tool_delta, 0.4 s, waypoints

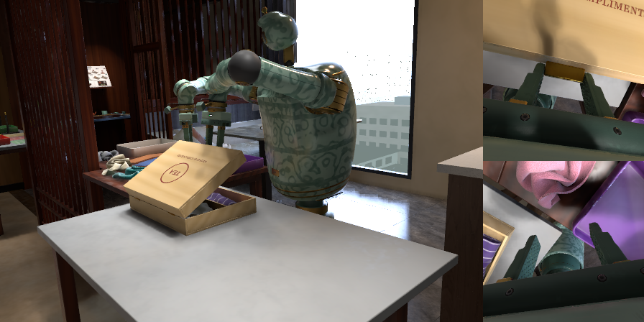R -234 259 1673, 0 100 -1, 3 1 100, 68. L -106 236 1368, -13 99 -11, -65 0 76, 50. Base. Camera 437, -1 21 98, 100 5 0

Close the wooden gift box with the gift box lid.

R500500500 L481500526501498500497 B500500500
